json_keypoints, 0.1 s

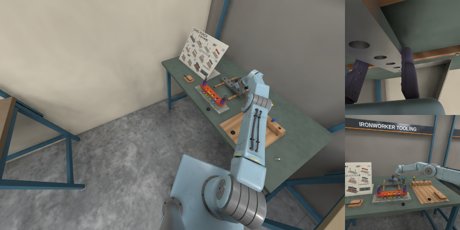R 845 4 26, 32 38 -87, -75 66 1, 48. Camera 6 210 701, 51 20 -84, 36 -93 0
{"arm": {"points": [807.1, -41.9, 130.7, 870.8, -18.4, 26.1, 819.6, 26.0, 26.8]}}

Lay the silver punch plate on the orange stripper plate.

{"arm": {"points": [799.4, -36.3, 152.6, 859.5, -9.5, 48.1, 815.8, 28.5, 48.8]}}
